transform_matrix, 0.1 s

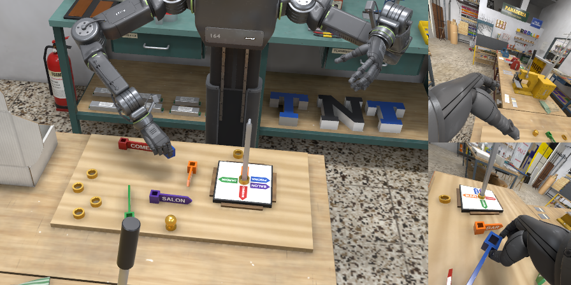R 451 -178 95, -19 19 -96, 70 72 0, 12, tips 14 22 104, 12 56 105, 5 37 53, -8 35 47, -18 35 43. L 545 301 496, 23 -80 -55, -96 -28 0, 81, tips 13 10 103, 18 -89 104, 3 -89 105, -11 -90 102, -24 -88 86. Base. Camera 1658 74 1154, -77 -6 -64, -11 99 3
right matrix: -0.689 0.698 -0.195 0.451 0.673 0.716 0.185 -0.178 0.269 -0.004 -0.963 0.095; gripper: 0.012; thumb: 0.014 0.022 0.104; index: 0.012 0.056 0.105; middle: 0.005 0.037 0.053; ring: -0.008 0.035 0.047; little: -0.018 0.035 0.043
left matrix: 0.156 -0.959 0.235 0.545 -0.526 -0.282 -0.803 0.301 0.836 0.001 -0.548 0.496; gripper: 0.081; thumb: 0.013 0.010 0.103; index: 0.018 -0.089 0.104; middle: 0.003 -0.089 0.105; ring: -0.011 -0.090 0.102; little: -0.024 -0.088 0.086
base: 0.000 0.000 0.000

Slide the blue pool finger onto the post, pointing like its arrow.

right matrix: -0.513 0.846 -0.146 0.448 0.813 0.533 0.233 -0.180 0.276 0.001 -0.961 0.095; gripper: 0.000; thumb: 0.017 0.048 0.094; index: 0.018 0.030 0.095; ring: -0.008 0.035 0.048; little: -0.018 0.034 0.044
left matrix: 0.155 -0.959 0.236 0.545 -0.527 -0.282 -0.802 0.301 0.836 0.000 -0.549 0.496
